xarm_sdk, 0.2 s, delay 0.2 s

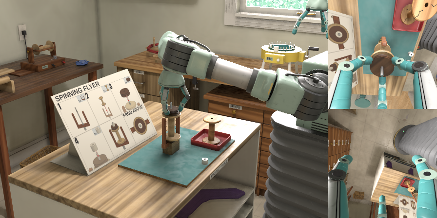R 306 -424 413, 0 0 -100, 0 100 0, 142, tips 0 -82 147, 71 41 147, -71 41 147. L 561 182 187, 0 0 -100, -71 -71 0, 49, tips 0 32 146, 28 -17 146, -28 -16 146. Base. Camera -394 1289 745, 62 -70 -36, -75 -67 0
right.set_servo_cartesian([305.6, -423.9, 413.0, 179.8, -0.1, 179.9])
right.set_gripper_position(850)
right.move_thumb(0.0, -81.8, 146.7)
right.move_index(70.7, 40.8, 146.7)
right.move_middle(-70.7, 40.8, 146.7)
left.set_servo_cartesian([560.6, 182.1, 187.3, -179.9, 0.0, -45.0])
left.set_gripper_position(292)
left.move_thumb(0.0, 31.7, 145.8)
left.move_index(28.2, -17.0, 145.8)
left.move_middle(-28.1, -16.5, 146.3)
base.move(0.0, 0.0, 0.0)

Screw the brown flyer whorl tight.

right.set_servo_cartesian([305.5, -423.9, 413.0, 179.7, -0.1, 179.9])
left.set_servo_cartesian([560.8, 181.7, 188.0, -180.0, 0.0, -67.2])
left.set_gripper_position(355)
left.move_thumb(0.0, 38.1, 146.0)
left.move_index(33.6, -19.6, 146.0)
left.move_middle(-33.9, -19.7, 146.4)
